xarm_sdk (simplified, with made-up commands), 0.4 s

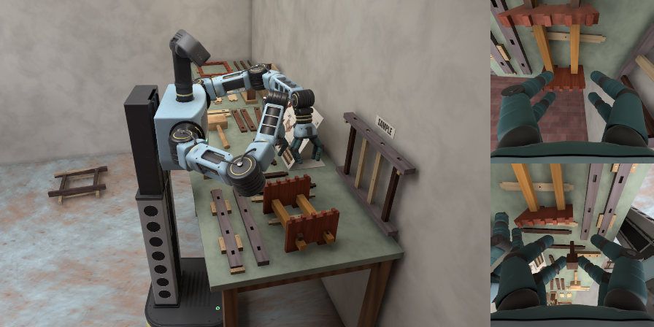R 360 -115 318, -6 23 -97, -97 -25 0, 52, tips 18 -34 131, 19 34 131, -19 14 129, -19 -15 129. L 504 -93 272, 10 -33 -94, 96 28 1, 52, tips 19 34 131, 19 -34 131, -19 -35 131, -19 34 131. Base. Camera 253 -1308 1010, 1 85 -53, 100 -2 0
right.set_servo_cartesian([359.7, -114.6, 317.6, 179.8, 13.8, -75.7])
right.set_gripper_position(394)
right.move_thumb(18.4, -33.8, 130.5)
right.move_index(18.6, 34.1, 131.0)
right.move_middle(-18.6, 14.3, 129.5)
right.move_ring(-18.6, -14.6, 129.4)
left.set_servo_cartesian([503.8, -93.1, 272.1, 179.7, 20.4, 105.9])
left.set_gripper_position(392)
left.move_thumb(19.0, 33.7, 131.4)
left.move_index(18.6, -34.0, 130.9)
left.move_middle(-18.6, -34.6, 131.4)
left.move_ring(-18.6, 34.0, 131.4)
base.move(0.0, 0.0, 0.0)

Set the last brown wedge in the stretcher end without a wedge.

right.set_servo_cartesian([455.6, -217.9, 316.1, 179.8, 14.5, -74.9])
right.set_gripper_position(395)
right.move_thumb(18.4, -34.0, 130.5)
right.move_index(18.6, 34.4, 131.0)
right.move_middle(-18.6, -1.4, 122.7)
right.move_ring(-18.6, 1.0, 122.6)
left.set_servo_cartesian([503.8, -93.0, 272.1, 179.7, 20.3, 105.9])
left.set_gripper_position(395)
left.move_thumb(19.0, 33.6, 131.4)
left.move_middle(-18.6, -34.5, 131.4)
left.move_ring(-18.6, 33.9, 131.4)
